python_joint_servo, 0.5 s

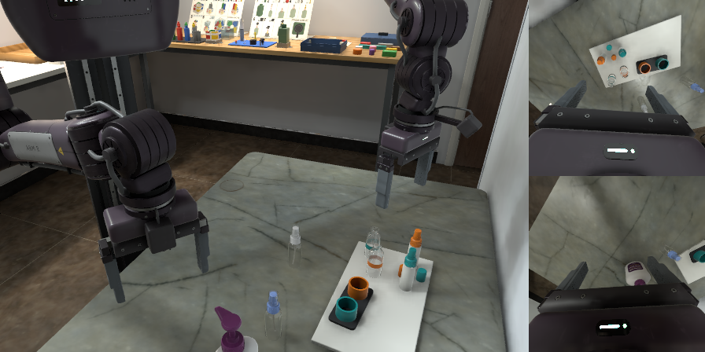R joints 8 -4 -28 97 1 -105 27, 442 -31 176, 0 0 -100, 0 100 0, 110. L joints 84 67 -104 89 -70 -2 -57, 464 407 204, 0 0 -100, 20 -98 0, 110. Torso joints 864. Base. Camera 898 -110 573, -77 42 -47, 48 88 -1
right.servo_j([0.132, -0.062, -0.485, 1.692, 0.023, -1.837, 0.466])
right.gripper.move(0.110)
left.servo_j([1.474, 1.161, -1.824, 1.549, -1.227, -0.034, -0.987])
left.gripper.move(0.110)
torso.move(0.864)
base.move(0.000, 0.000, 0.000)

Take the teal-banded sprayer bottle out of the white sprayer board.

left.servo_j([1.335, 1.184, -1.869, 1.565, -1.057, -0.085, -1.059])
left.gripper.move(0.057)
